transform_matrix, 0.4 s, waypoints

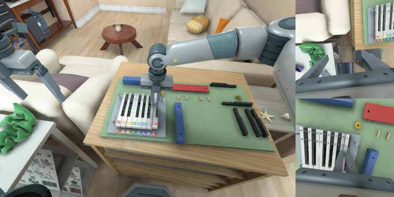R 535 9 65, -1 0 -100, 1 -100 0, 11. L 395 400 236, 0 0 -100, 0 -100 0, 128. Base. Camera 131 9 586, 64 6 -77, 9 -100 0
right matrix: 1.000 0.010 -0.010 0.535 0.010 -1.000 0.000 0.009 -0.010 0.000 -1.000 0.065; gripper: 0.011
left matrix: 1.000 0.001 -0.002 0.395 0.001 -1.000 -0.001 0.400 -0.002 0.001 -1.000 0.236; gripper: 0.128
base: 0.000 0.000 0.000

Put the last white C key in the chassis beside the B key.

right matrix: 1.000 0.007 -0.010 0.535 0.007 -1.000 -0.001 0.009 -0.010 0.001 -1.000 0.061; gripper: 0.000
left matrix: 1.000 0.001 -0.001 0.395 0.001 -1.000 0.000 0.400 -0.001 0.000 -1.000 0.236
